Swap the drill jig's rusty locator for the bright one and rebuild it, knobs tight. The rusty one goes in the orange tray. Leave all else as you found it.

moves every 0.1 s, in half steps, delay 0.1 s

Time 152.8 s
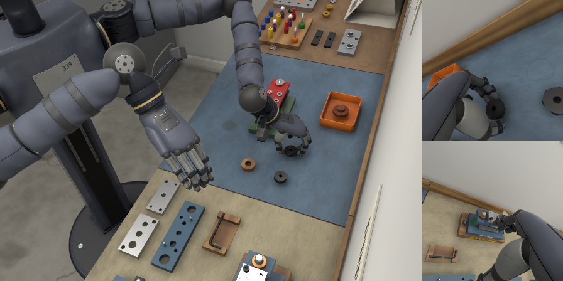C548 R470651371500600500568500427096t515488623i521606624m504606625r487607622l472604602e384627354 L533724435500600500400500503032t515478624i524430625m506430625r490460566l479461560e500647511

Lr500500497l501500497
Li498519494m499517494r500500497l501500497
Lt503468488i498518495m499516494r500500497
Lt503471490i498516495m499514495r500500497l500500498
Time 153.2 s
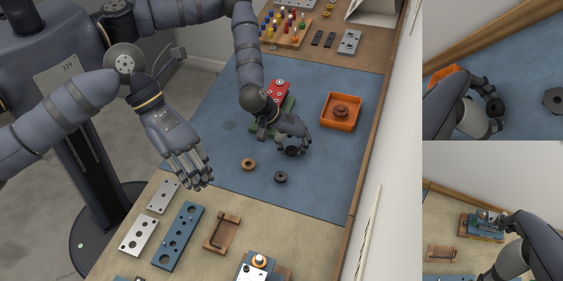C548 R470651371500600500568500427096t515488623i521606624m504606625r487607622l472604602e384627354 L533724435500600500400500503029t515475624i524431625m506431624r490460563l479461556e500647511

Lt502475492i497514496m500512496r500500497l500500498
L500496500t502477493i498513497m500511497l500500498
L500482500t502478494m501510497r500499497l500499498
L500462504t502479494i498512497
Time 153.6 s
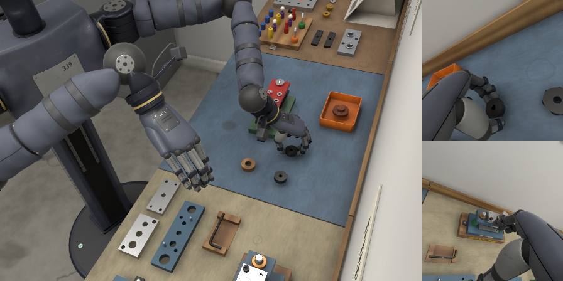C548 R470651371500600500568500427096t515488623i521606624m504606625r487607622l472604602e384627354 L533724435500600500400500503030t515475624i524430625m505431625r491460559l479461553e500647511

L497440520500498500500l500499499e493476526
L496426538500496500500t502479494r499499499l500499499e488472545
L497428558500494500500
L496438574500492502500m499510497r499499499l500499499
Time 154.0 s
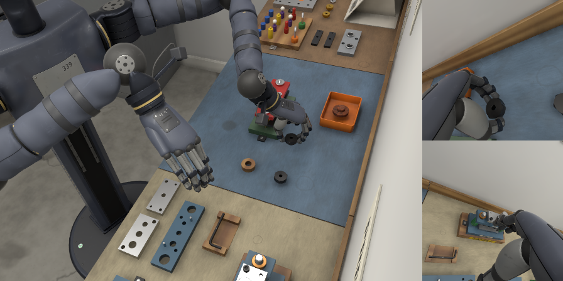C548 R470651371500600500568500427096t515488623i521606624m504606625r487607622l472604602e384627354 L533710440501600500400501501030t515476624i524431625m506431625r490459557l479459552e497642522

L496448584500492502500t502480495r500498499
L498454588502492500500m500509497
L495462592502490500500
L495468594500490500500
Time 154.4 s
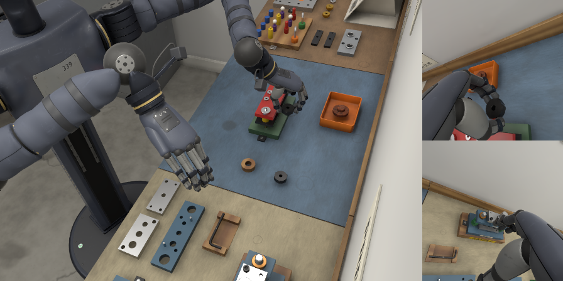C548 R471651371500600500568500427096t515488623i521606624m504606625r487607622l472604602e384627354 L532698459500600500400500494030t515476624i523431625m506431625r490457556l478458551e489644539

L495476596500490500500
L495484596502490500500
L496492586502490500500
L496502572500492500500
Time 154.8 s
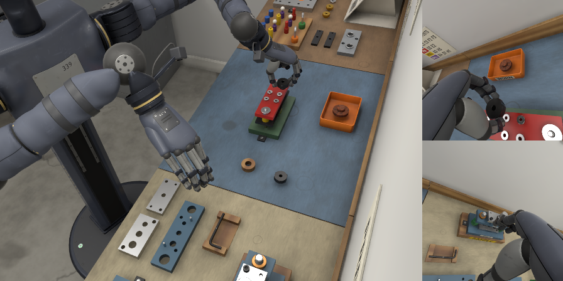C548 R470651371500600500568500427096t515488623i521606624m504606625r487607622l472604602e384627354 L531694480500600500401500486030t515476624i523431625m506431625r490457556l478458551e476649555

L498514548500494500500
L499520524
L500514508
hold
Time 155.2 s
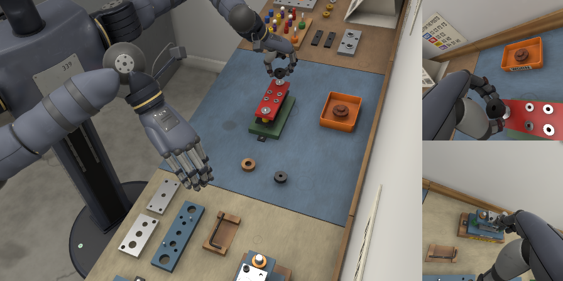C548 R470651371500600500568500427096t515488623i521606624m504606625r487607622l472604602e384627354 L530697490500600500402500483030t515476624i523431625m506431625r490457556l478458551e471650559

L500500498i499511497
hold
L500500500
L500502500
